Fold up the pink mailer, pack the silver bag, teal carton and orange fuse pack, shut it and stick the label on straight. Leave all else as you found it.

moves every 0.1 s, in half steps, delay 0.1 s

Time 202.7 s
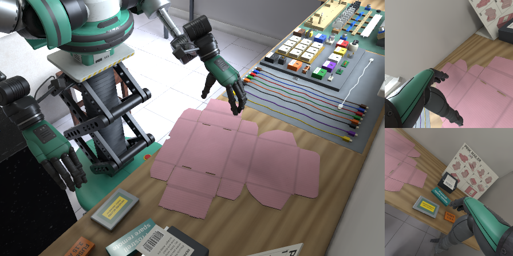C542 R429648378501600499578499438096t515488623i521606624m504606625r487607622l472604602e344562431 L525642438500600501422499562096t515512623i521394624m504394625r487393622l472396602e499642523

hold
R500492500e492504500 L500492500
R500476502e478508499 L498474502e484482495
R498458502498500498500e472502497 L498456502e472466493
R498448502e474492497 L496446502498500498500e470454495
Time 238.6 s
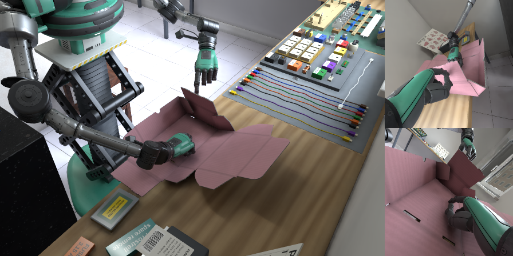C542 R499695435524593527555464575000t533578594i529610621m505541564r490537559l478538554e402623412 L512664487499598480507520598000t532422595i528391622m505460564r490463558l478463555e482635596

Ri500472505 L511490480514504499500
L547464538516498499500
Rt499500501 L568448569518494499500i500498499
L560448568518494499500
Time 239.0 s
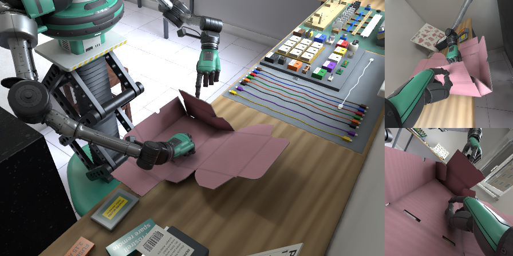C542 R499695435524593528555463575000t533578594i529610621m505541564r490537559l478538554e402623412 L516660487500600491508509599000t532422595i530389621m505460564r490463558l478463555e488636588

Ri499472505 L519460537514486499500i500499499
L472478503510478498500
L433498472504476496500
L416510453498478496500i500500501
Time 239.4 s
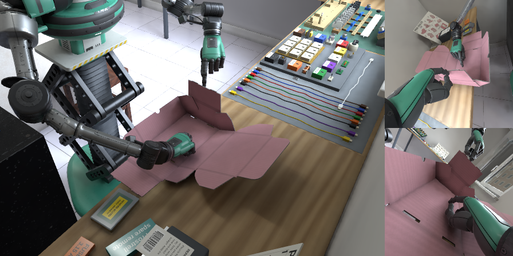C542 R499695436524593528555463575000t532578595i529610621m505541564r490537559l478538554e402623412 L518653494501600500498500600000t532422595i529389620m505460564r490463558l478463555e492630592

L408516447496478498500
L406518446496476498500i500501501
L406518446496474498500i501500500e454552448
L410516447496476498500i501498499
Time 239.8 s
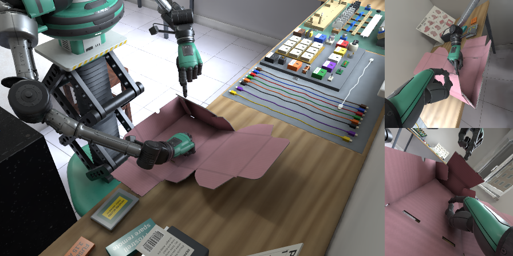C542 R499695436524593528555463575000t532578595i529609621m505541564r490537559l478538554e402623412 L496656482504600498479502598000t532422595i528389622m505460564r490463558l478463555e486638585

L426514455496480496500i501501500
Ri500473506 L449510468498484496500i500501500
L475506483
hold
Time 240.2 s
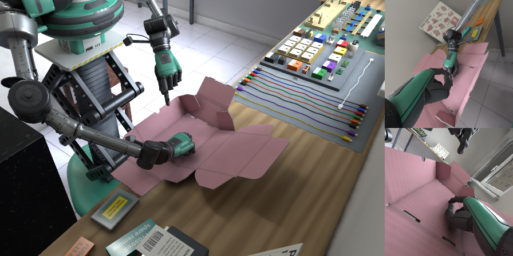C542 R499695436524593527555463575000t532578595i529610621m505541564r490537559l478538554e402623412 L482659474507600497466505594000t532422595i529390621m505460564r490463558l478463555e477647575

hold
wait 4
L504500498
Rt501500500
Ri499471505
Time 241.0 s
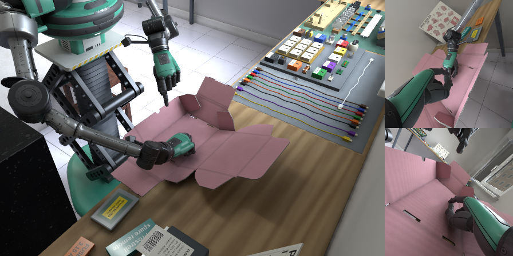C542 R499695435524593527555463575000t532578595i529610621m505541564r490537559l478538554e402623412 L482659473507600497466505594000t532422595i529390621m505460564r490463558l478463555e477647574

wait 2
Lt500507508i498501501m500501504r500500501
Lt497527524i496502502m500499526r500504512l501502503
Lt490564532i494504503m499474553r499492544l501502527
Lt488573523i494506503m499441555r497457562l498479550
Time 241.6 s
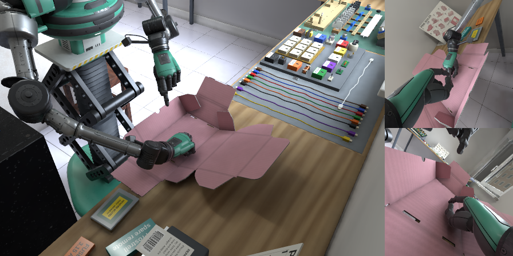C542 R499695436524593528555463575000t533578595i529609621m505541564r490537559l478538554e402623412 L482658473507600497466505594000t532429603i527390622m505461571r490464561l478463555e477647574

Lt486563507i496503501r498429549l492442547
Lt490536496r498437521l491434524
Ri500473505 Lt494518496m500483500l497451499
Lm500489499r500488498l501483495
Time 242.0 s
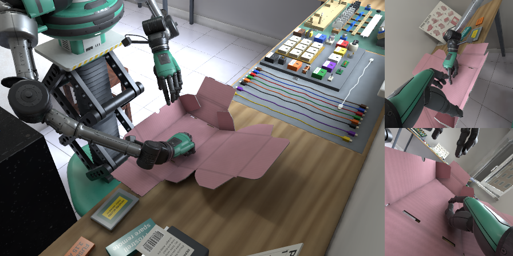C542 R499695436524593528555463575000t533578595i529609621m505541564r490537559l478538554e402623412 L482659473507600497466505594088t518504625i521397625m504405626r488405624l472417610e477647574

Lr500496499l501492496
Lm500496500
L502506498500498500500t500497501i500501500m500504500r500504500l500501500
L504518496498494500500t500493502i499500500m500502500r500505500
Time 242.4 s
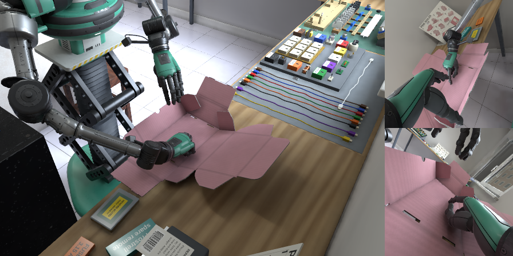C542 R499695436524593528555463575000t533578595i529610621m505541564r490537559l478538554e402623412 L482658473507600497466505594096t515512623i521398625m504394625r488394621l472397603e477647574

L504534492496490498500t500496501i500498499m500501500r500501500l500499500
L504554490492486498500t500496501i500496499m500501500r500502500l500500501
L503566486490482496500t500491502i500501501m500503501
L503570486492482496500t500501500i500499500m500503500l500501500
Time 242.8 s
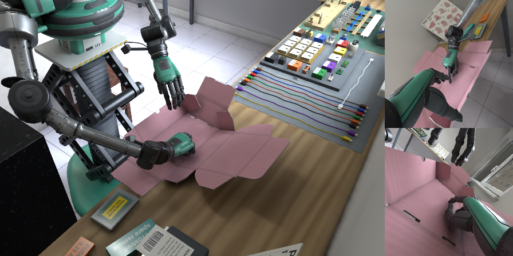C542 R499695436524593528555463575000t533578595i529610621m505541564r490537559l478538554e402623412 L482665472508599495459508591093t515507625i521400626m504396625r488397621l472397603e473648576

L505570486492482496500t500496501i500501500m500501500l500501500
L507572486492484496500t500505499i500499500
Ri500473506 L506568488492486498500
L506552490496492498500
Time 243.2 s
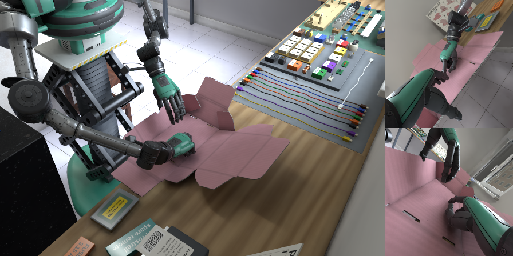C542 R499695436524593528555463575000t533578595i529610621m505541564r490537559l478538554e402623412 L483680469513599490448515584089t515504625i521400626m504399625r488399621l473402606e465650579

L506538494l499496498
L504532498
R490528504 L502528502
R488504504t499500500 L498526508
